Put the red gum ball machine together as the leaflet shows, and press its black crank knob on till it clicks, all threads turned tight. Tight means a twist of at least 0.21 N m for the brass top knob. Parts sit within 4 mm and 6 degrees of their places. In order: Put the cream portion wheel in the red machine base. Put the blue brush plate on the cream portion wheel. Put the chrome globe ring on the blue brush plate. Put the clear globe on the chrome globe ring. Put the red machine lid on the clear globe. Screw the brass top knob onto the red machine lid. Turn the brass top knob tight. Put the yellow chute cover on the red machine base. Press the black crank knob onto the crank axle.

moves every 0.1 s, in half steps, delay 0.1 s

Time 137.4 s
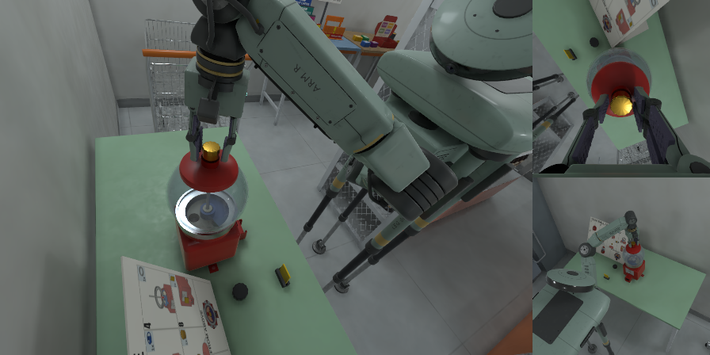C545 R489576334497600501400497493040e568558314

R500500500504378498500e500500500
R500500500506386499500e500500500
R500500500503426499500
R500500500
R500500500500496500500
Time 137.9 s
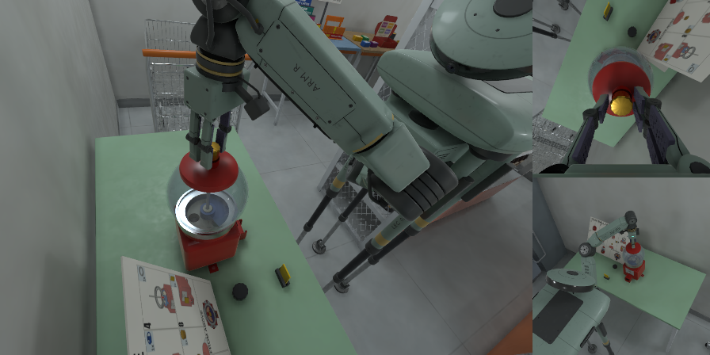C545 R489576334497600501448499415040e568558313

hold
R500500500500500500486
hold
hold
hold
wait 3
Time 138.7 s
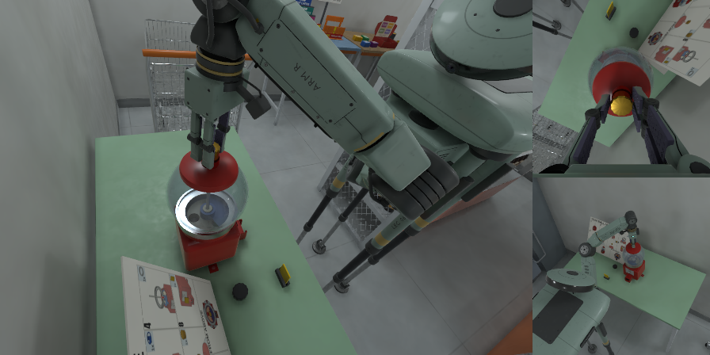C545 R489576334497600501449499414032e568557314

hold
hold
R500500500500500500495
R500500500500508500500
R500500500497546501500
R500500500497590501500e492514495
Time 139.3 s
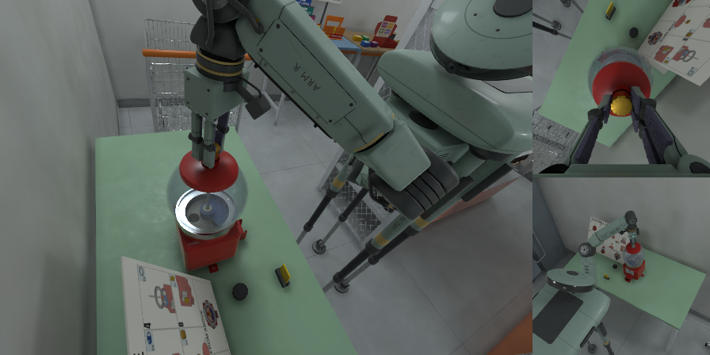C545 R489576334497600501448499415030e568557314

R500500500497614501500e495508497
R500500500496616502500e501502498
R500500500493620503500e503500499
R500500500495622504500e503500499
R500500500496618502500e503498499
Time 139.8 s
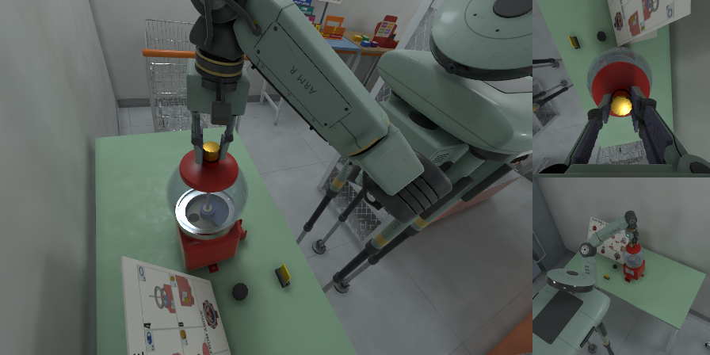C545 R489576334497600501400497492030e567559313

R500500500496618502500e501498498
R500500500496618502500e501500498
R500500500496620502500e500500500
R500500500496618500500e499500502
R500498500494620501500e499498502
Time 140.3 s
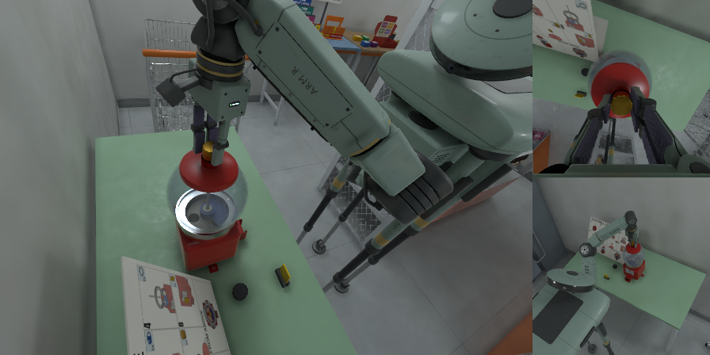C545 R489576334497600501443497582030e567559313

R500498500494618501500e499498502
R499498502494622501500e499498502
R499498502493618500500e498496503
R499498502494620501500e499496502
R500498500494620501500e502498501
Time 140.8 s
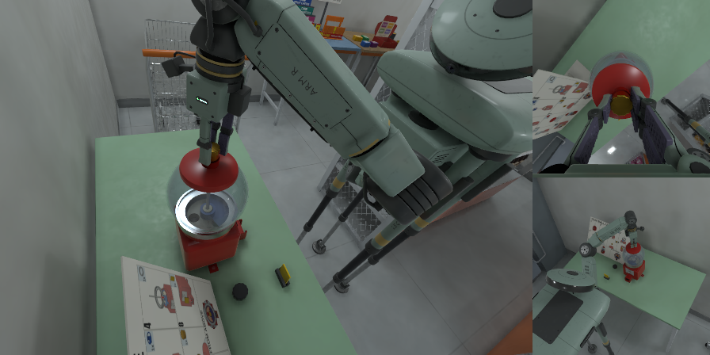C545 R489576334497600502545500589030e567559313

R500498500494620501500e502500501
R500498500494620501500e502500501
R502498501496620502500e503498499
R502498501496618502500e503498499
R502498501496620502500e503500499
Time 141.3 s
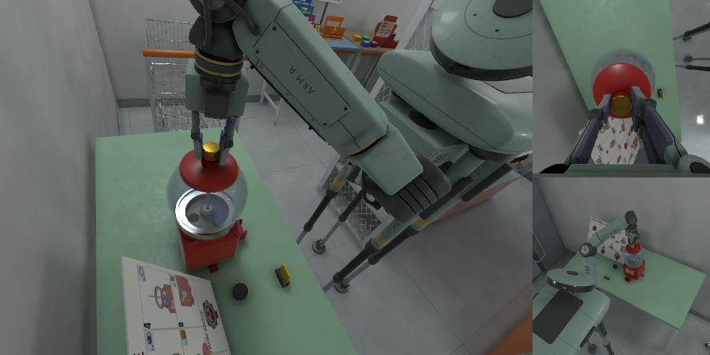C545 R489576334498600501600502505030e567559313

R502498501496620502500e503500499
R500498500496620502500e503500499
R500498500496622502500e503498499
R500498500494618501500e500498500
R500498500494620501500e499498502
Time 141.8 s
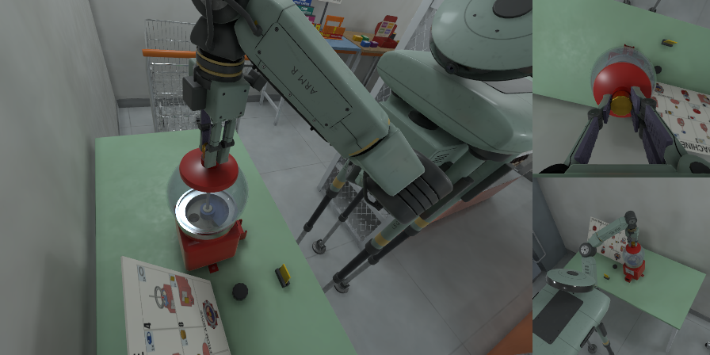C545 R489576334497600501553503415030e567559313

R500498500496612500500e498498503
R500498500496572500500
hold
hold
hold
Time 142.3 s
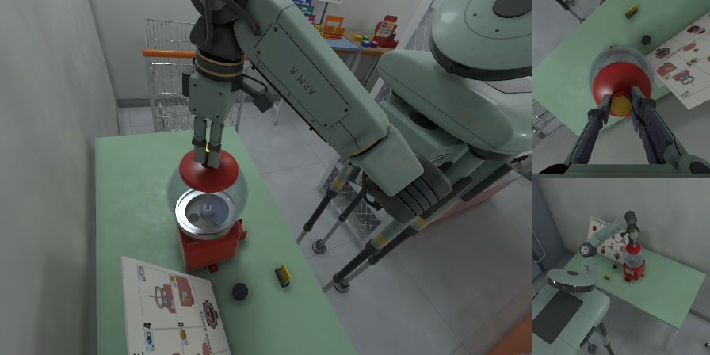C545 R489576334497600501481501402030e567560313

hold
hold
hold
R500496500
hold
hold
R500496500500500500510
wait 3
R500502500
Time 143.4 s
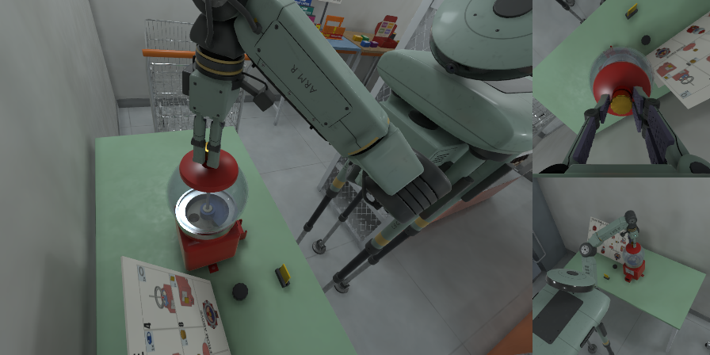C545 R489575334497600501481501402040e567559313

hold
R500500500500476500500
R500500500502430501500
R500500500503394499500e507490504
R500500500504382500500e502498501
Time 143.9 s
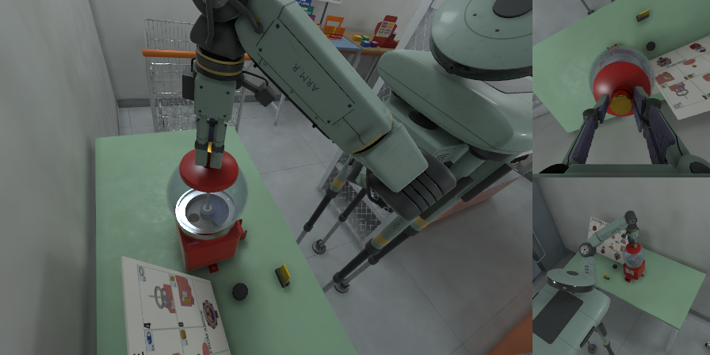C545 R489576334497600501513501401040e568558313

R498500499506382499500e498502499
R500500500506382499500e500500500
R500500500503382499500e498500499
R500502500503380499500e500502500
R500500500504380500500e500500500
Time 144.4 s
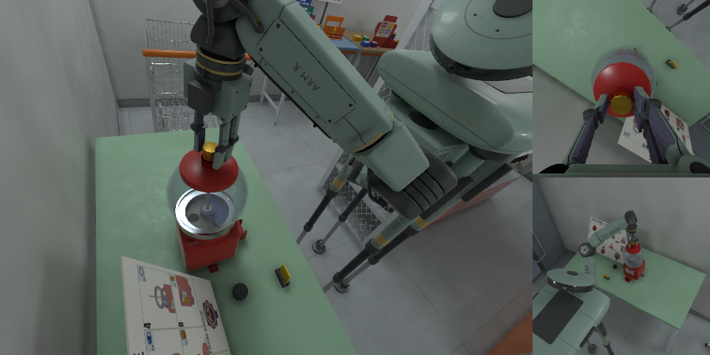C545 R489576334497600501593503463040e568558314

R500500500506382499500e500500500
R500498500506380499500e498500499
R500500500503384499500e498500499
R500500500503382499500e500500500
R500500500504380500500e500500500
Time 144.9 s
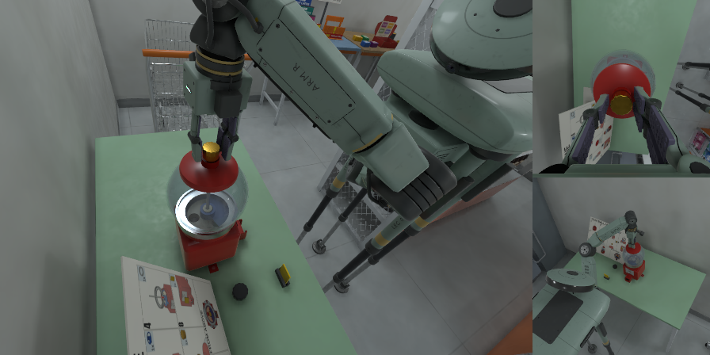C545 R489576334497600501579502562040e568558313

R500500500504380500500e500500500
R500500500506382499500e500500500
R500500500504378498500e500500500
R500500500503380499500e500500500
R500500500503380499500e500500500
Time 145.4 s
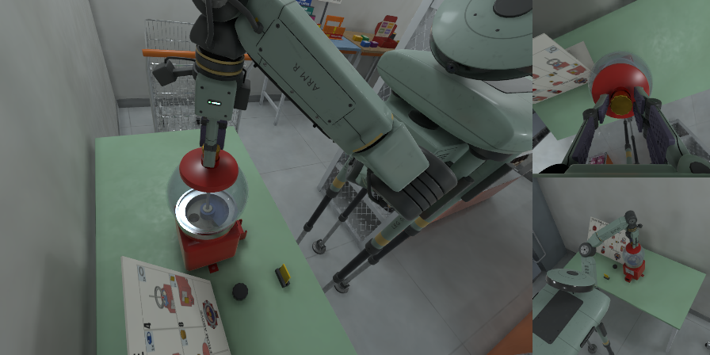C545 R489576334497600501483499599040e568558314

R500500500504382500500e500502500
R500500500506380499500e500500500
R500500500506382499500e500500500
R500500500503380499500e500500500
R500500500503382499500e500502500
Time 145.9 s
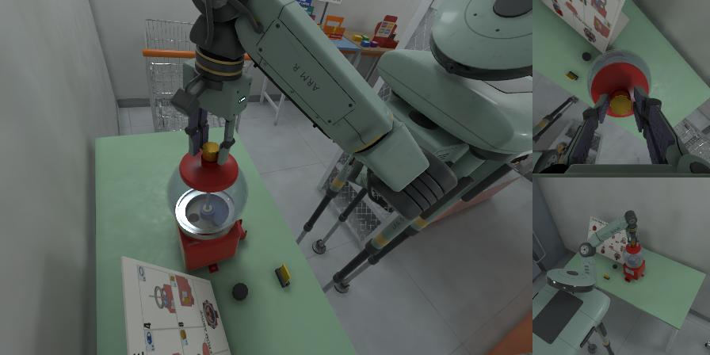C545 R489576334497600501406497534040e568558314

R500500500504380500500e500500500
R500500500506380499500e500500500
R500500500506382499500e500500500
R500500500504382498500e500500500
R500500500503406499500e500500500
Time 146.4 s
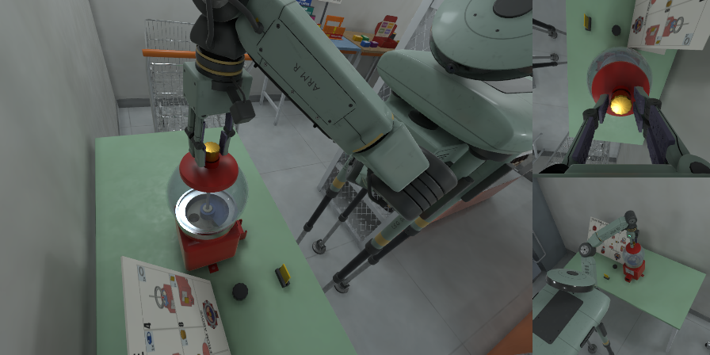C545 R489576334497600501425498434040e568558314

R500500500500452500500
R500500500500486500500
hold
hold
hold
hold
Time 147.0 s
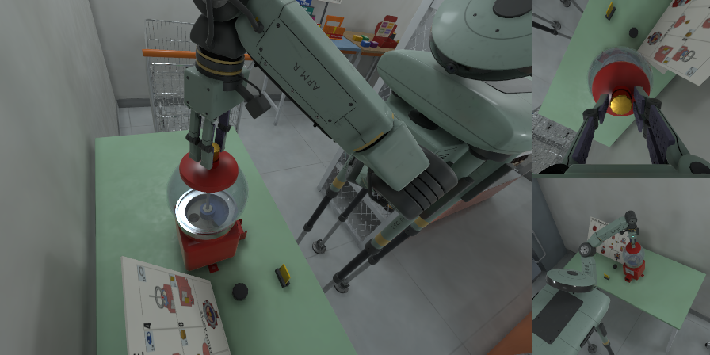C545 R489576334497600501449499414040e568558314

R500502500
hold
hold
hold
R500500500500500500486
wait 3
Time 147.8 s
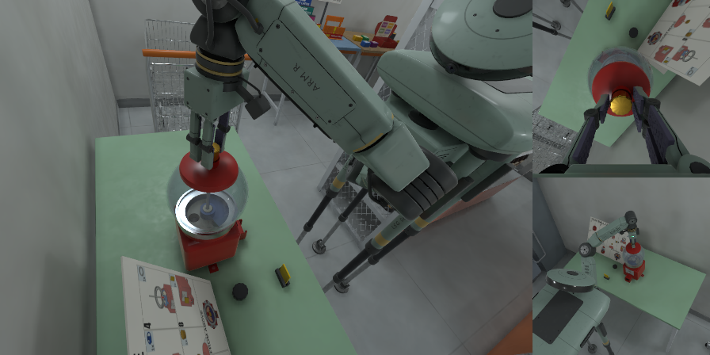C545 R489576334497600501449499414035e568558314

hold
hold
R500500500500524500495
R500500500497570501500
R500500500497606501500e493510496
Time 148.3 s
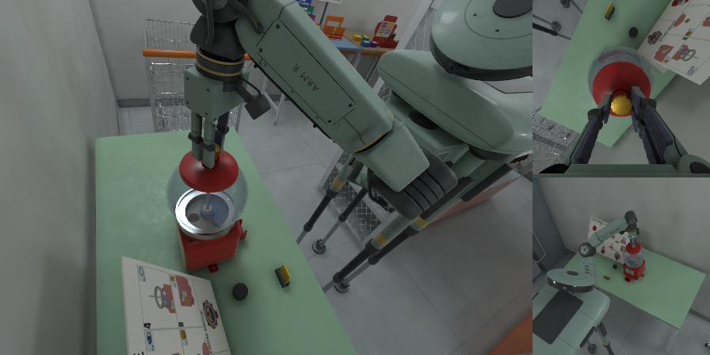C545 R489576334497600501444499417030e568558313

R500500500496616502500e500500500
R500500500494618501500e504496500
R498500499493620503500e503498499
R498500499495620504500e504500498
R498500499496620502500e503500499
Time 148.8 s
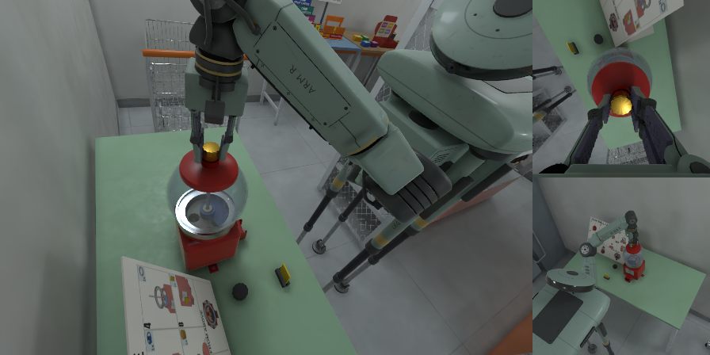C545 R489576334498600501400498502030e567559313

R498500499496620502500e503500499
R498500499496620502500e503500499
R498498499496620502500e501500498
R498498499496618502500e500500500
R500498500496618502500e500498500
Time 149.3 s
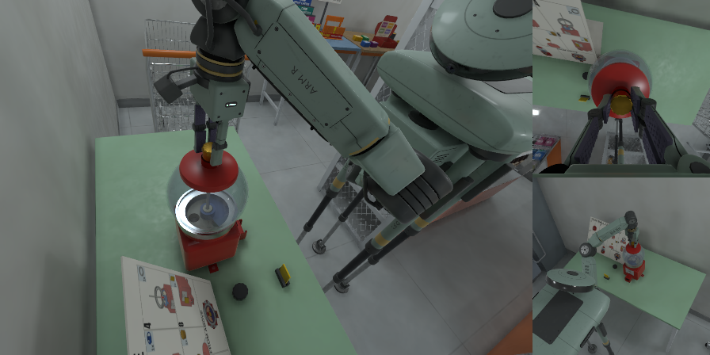C545 R489576334497600501453498588030e567559313

R500498500494616501500e499498502
R499498502494618501500e499498502
R499498502494620501500e499498502
R499498502494622501500e501498503
R500498500494620501500e501498503
